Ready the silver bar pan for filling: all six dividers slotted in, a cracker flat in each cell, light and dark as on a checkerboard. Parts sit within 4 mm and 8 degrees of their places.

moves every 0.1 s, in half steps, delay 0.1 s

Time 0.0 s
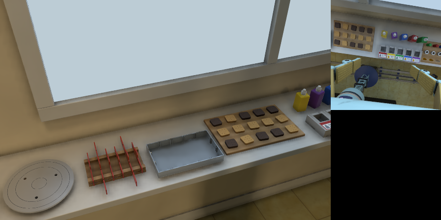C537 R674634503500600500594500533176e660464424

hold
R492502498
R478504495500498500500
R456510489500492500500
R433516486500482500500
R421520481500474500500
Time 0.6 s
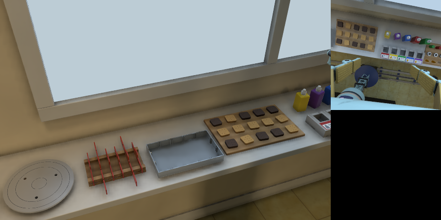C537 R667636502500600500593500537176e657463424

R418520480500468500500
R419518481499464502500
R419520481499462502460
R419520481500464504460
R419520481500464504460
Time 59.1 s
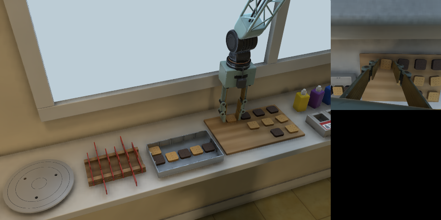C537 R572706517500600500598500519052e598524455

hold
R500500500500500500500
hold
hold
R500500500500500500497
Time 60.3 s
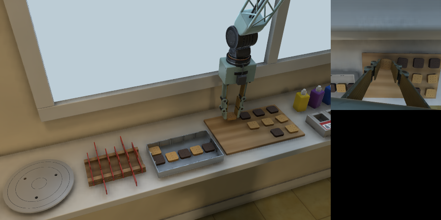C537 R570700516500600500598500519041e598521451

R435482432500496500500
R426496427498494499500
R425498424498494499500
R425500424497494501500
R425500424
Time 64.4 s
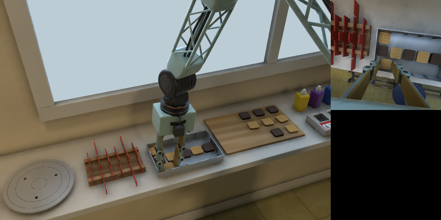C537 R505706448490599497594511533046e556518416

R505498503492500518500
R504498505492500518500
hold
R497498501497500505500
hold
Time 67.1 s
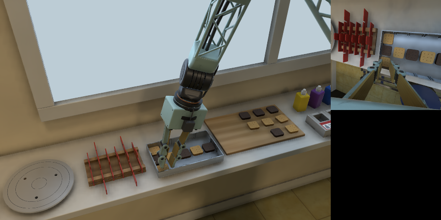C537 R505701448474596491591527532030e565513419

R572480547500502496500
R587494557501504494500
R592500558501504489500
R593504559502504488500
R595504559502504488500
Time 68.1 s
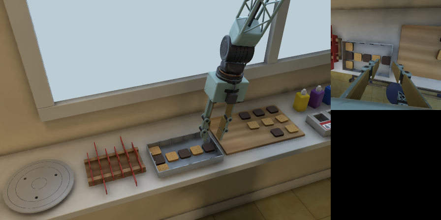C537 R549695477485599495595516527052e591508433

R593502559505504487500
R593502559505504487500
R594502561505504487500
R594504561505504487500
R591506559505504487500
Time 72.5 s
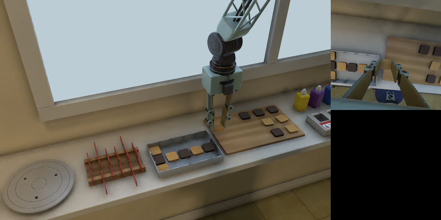C537 R550695490502600500595498530041e585513435

R431510476500498504500
R459516487
R484516496
R499512502
hold
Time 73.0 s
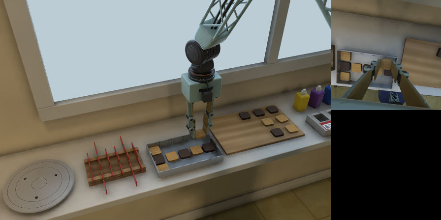C537 R535698484502600501595498532041e574516432

hold
R500500500499498502500
hold
hold
R501504498
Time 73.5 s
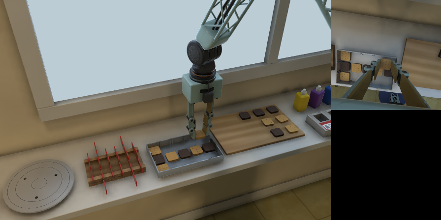C537 R535699484500600500594500533041e575516433

R502512501
R502524501
R499530502
R499526502
R500520500
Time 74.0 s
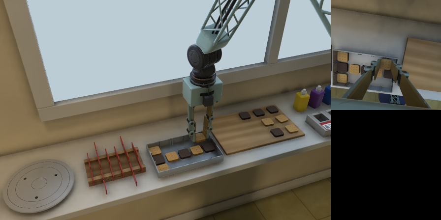C537 R535704485500600500594500533041e573519435

R500514500
R499510502
hold
hold
hold
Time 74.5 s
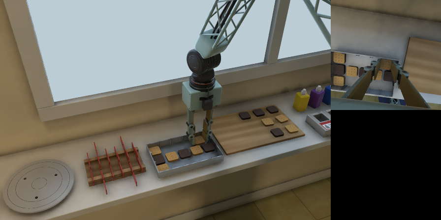C537 R535707485500600500594500533041e572522437

R500500500500502500505
hold
R500500500500500500500
hold
R499498497502500492500
R496492495507500479500
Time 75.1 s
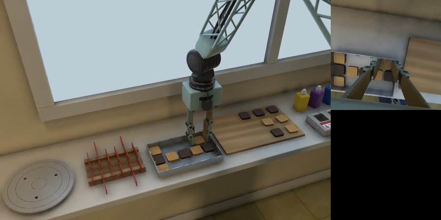C537 R535707485501600500595499532045e572522437

R493490496510500469500
R492492498513500464500
R493496501512500470500
R496500500508498482500
R502500501
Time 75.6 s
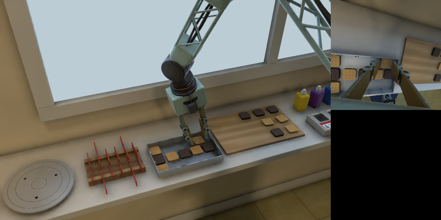C537 R533705484525597508591474531046e559525430

R502500501
hold
hold
R500502500500500500481
hold
R500500500
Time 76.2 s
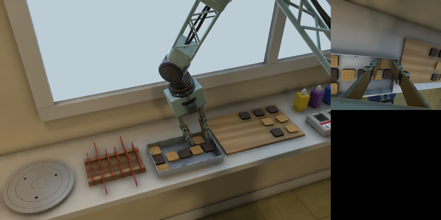C537 R534705484526596509591472532046e558526430

hold
hold
hold
hold
hold
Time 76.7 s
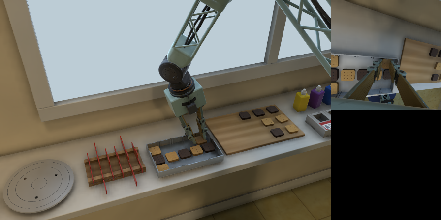C537 R534705484526596509591472532027e558526430

R502500501
R507502504
R511504506
R512504507
R509504505
R505502503
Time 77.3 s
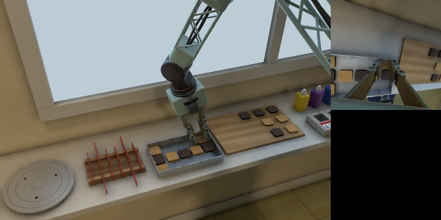C537 R536706485526596509591472532027e559526431

hold
hold
hold
R500486500
R500472500500500500525
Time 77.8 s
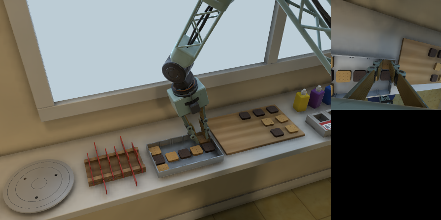C537 R536706486526596509591472532027e559526431

R506460501
R518456508
R548466517498502504500
R575478526498504508500
R594492532497504510500
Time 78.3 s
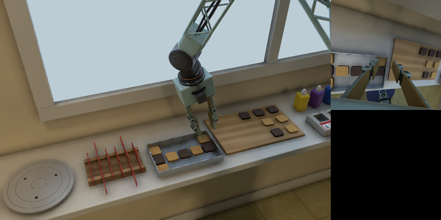C537 R543696488525597509591474531052e566519429

R599496532497504510500
R600500535496504511500
R600500535496506511500
R600498535497506510500
R599500532497504510500
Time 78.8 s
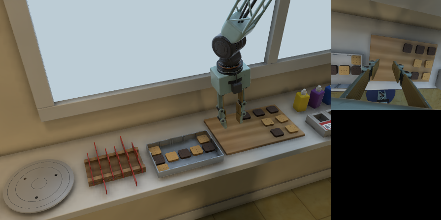C537 R571696498513599505595486528052e588513437

R601500533497504510500
R601500533497506510500
R598500534497506510500
R596502533498504508500
R583512528499502506500
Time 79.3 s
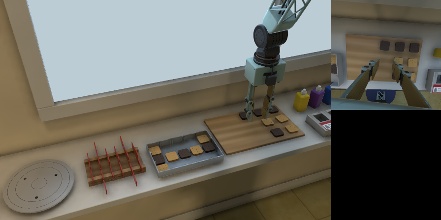C537 R598696507502600501597498524052e612511446

R564520521499502502500
R534522512
R511520504
R500512500
hold
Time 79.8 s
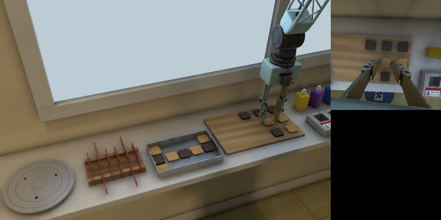C537 R610701511499600500597501523052e623514452

hold
hold
R498506499
R498514499
R500520500
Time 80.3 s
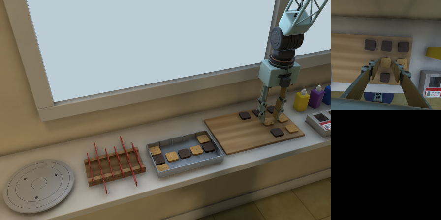C537 R609702511500600500597500523052e622515452

R500520500
R500516500
R500510500
hold
R500500500
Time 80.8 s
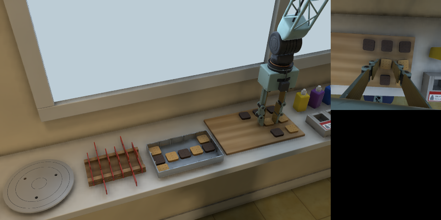C537 R609706511500600500597500523052e621518455

R500500500500500500487
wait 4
R500500500500500500497
hold
hold
R500486500
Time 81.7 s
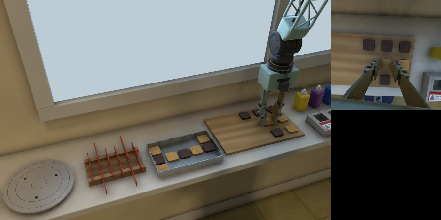C537 R609706511500600500597500523041e621518455

R496472498
R482458488
R463456475500498500500
R442466456500496500500
R425482445
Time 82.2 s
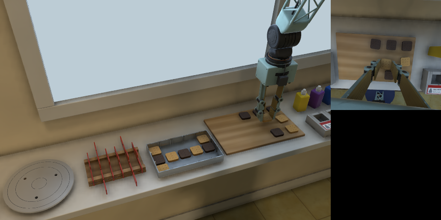C537 R604697507500600501597500524041e619512449

R417496440498496499500
R416498437497496501500
R413500438498496504500
R415500439498496504500
R416500437497496501500
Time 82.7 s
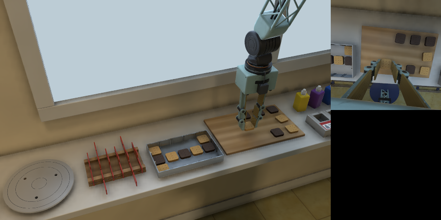C537 R581695490501600501596499527041e604507438

R415502439496496503500
R413500438498496504500
R415502439498496504500
R416502437498496504500
R419504439496496503500
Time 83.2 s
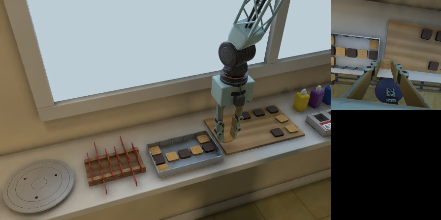C537 R558695473501600501595498531041e589506428

R429506447496496503500
R443512459
R467516477
R489516491
R498510499
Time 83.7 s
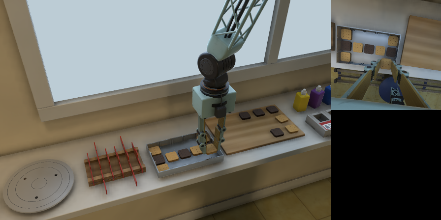C537 R543698462502600501595498533041e576508421

R500504500
hold
hold
R500506500
R500514500
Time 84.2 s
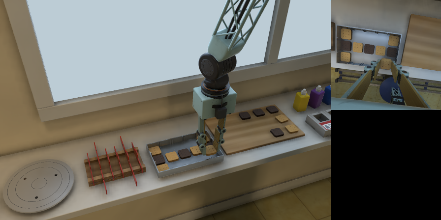C537 R543699462500600500595500533041e576508423

R500524500
R501530498
R501528498
R501520498
R500514500
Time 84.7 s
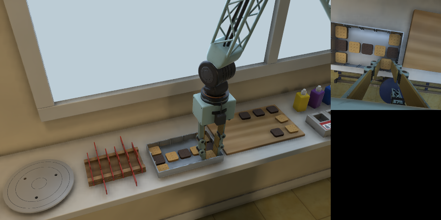C537 R543706462500600500595500533041e573512426

R500510500
hold
hold
R500502500500500500505
hold
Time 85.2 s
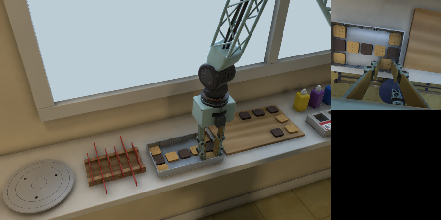C537 R543707462500600500595500533041e572514427

hold
hold
R499498497502500496500
R496494498506500485500
R495492497508500477500
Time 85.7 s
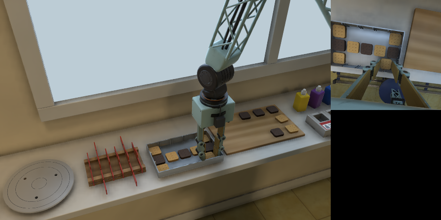C537 R543707461503600501595497533046e572514427

R493492501509500471500
R493494501511500467500
R494498499510500474500
hold
R502498501
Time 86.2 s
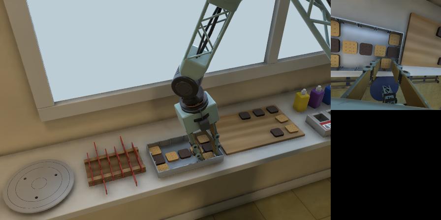C537 R541706461526596508591473531046e559518420

hold
hold
R500502500500500500481
hold
R500500500
hold
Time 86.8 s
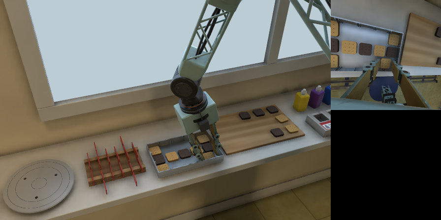C537 R541706461526596509591473531042e558518420

hold
R504502500
R509502500
R512504502
R512504502
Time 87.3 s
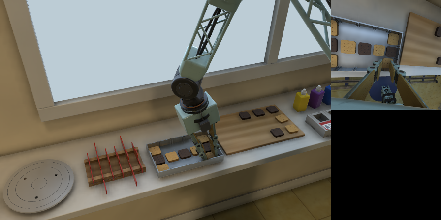C537 R543706461526596509591473531027e559518420

R509502500
hold
hold
hold
R500488500
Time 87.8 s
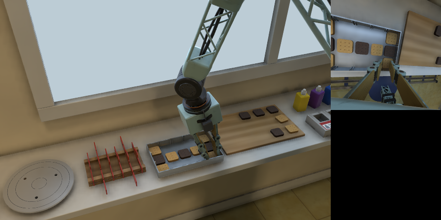C537 R544706461526596509591473531027e559518420

R502474501500500500524
R507460504
R515458510
R538466526500500500500
R564478542499498502500
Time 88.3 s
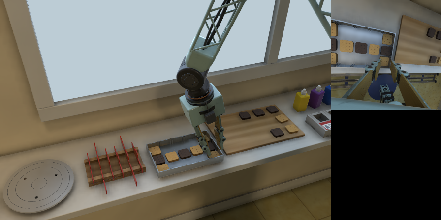C537 R547698463526596509591473531044e564513418

R578492553497498505500
R583496557496498507500
R586500559497496510500
R587500557498496508500
R585498556498496508500
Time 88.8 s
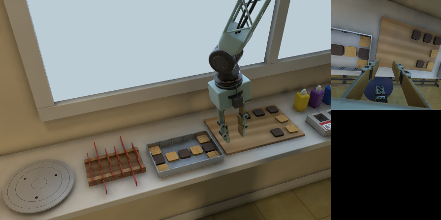C537 R569696478518598506592481535051e582508427

R583500557499496506500
R586500559499496506500
R584500558499496506500
R586498559498496508500
R585498556498496508500
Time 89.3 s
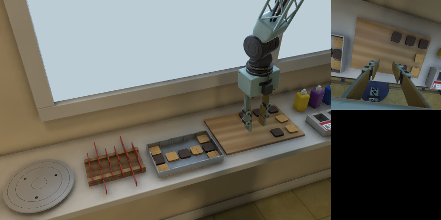C537 R592696494509600503592490539051e603508438

R585500556499498506500
R584500558499498506500
R585502556499496506500
R584506555500496504500
R570512548501498503500
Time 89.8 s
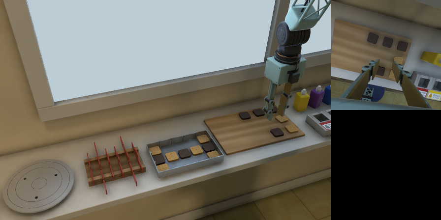C537 R616696509501600500591500542051e624510448

R553520536
R529522518
R508520507
R498510499
hold
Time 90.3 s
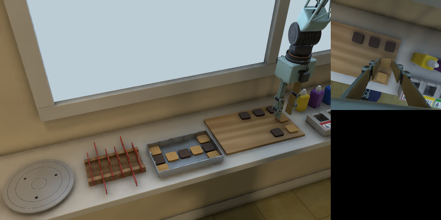C537 R626701516499600500590501543051e633515455

hold
hold
R500508500
R500514500
R499520502
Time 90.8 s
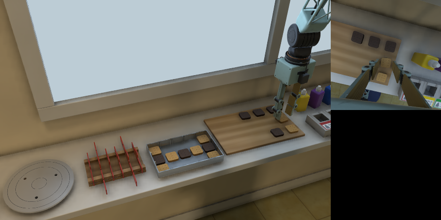C537 R626702516500600500590500543051e632516455

R498520499
R500516500
R500510500
hold
hold
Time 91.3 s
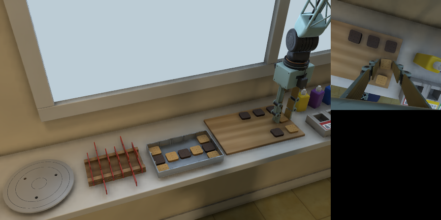C537 R626706516500600500590500543051e632519458

R500500500500500500488
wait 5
R500500500500500500497
hold
hold
R500486500
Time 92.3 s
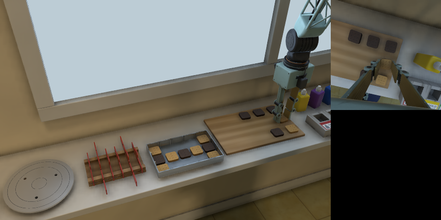C537 R626706516500600500590500543041e632519458

R496472498
R481458494
R459456487
R433466477
R412482469500502500500
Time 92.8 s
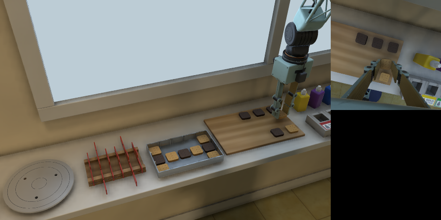C537 R621698514500600500590500543041e630513452

R402496466
R402498466499504502500
R402500466
R402500466498504504500
R401500468
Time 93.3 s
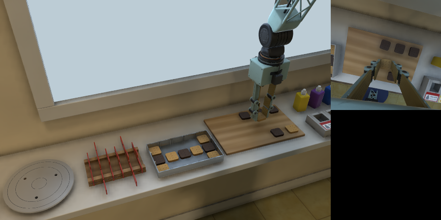C537 R595696505501600501592499540041e613511446

R401500468499502502500
R400500465499504502500
R400500465498504504500
R402500466
R402502466498502504500
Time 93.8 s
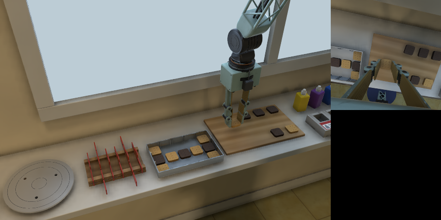C537 R568695496502600501593498537041e595511439

R402500466498504504500
R402500466
R402502466500502504500
R401502468500504504500
R402502466
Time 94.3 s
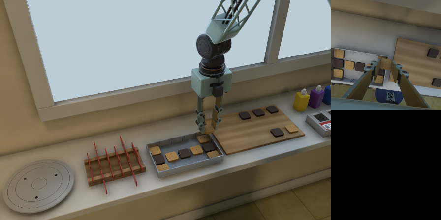C537 R541696487501600501594498535041e579514432

R403502469498502504500
R417506472
R436512479
R464516487
R486516497
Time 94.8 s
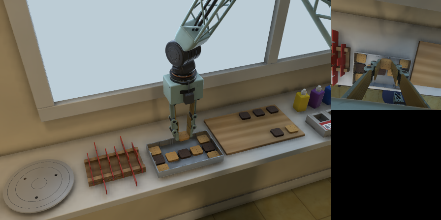C537 R518697479502600500594498533041e565518427

R499510502
hold
hold
hold
R501506498
